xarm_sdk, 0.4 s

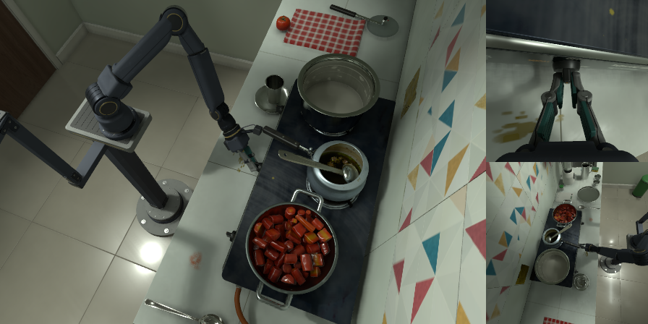R 572 50 58, 63 -34 -70, -1 -90 44, 9. Camera 767 -422 1093, -20 41 -89, 94 35 -6
arm.set_servo_cartesian([571.6, 49.9, 57.7, 148.0, -34.5, 19.2])
arm.set_gripper_position(84)

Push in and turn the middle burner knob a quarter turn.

arm.set_servo_cartesian([578.8, 50.2, 57.8, 132.4, -29.8, 28.4])
arm.set_gripper_position(0)
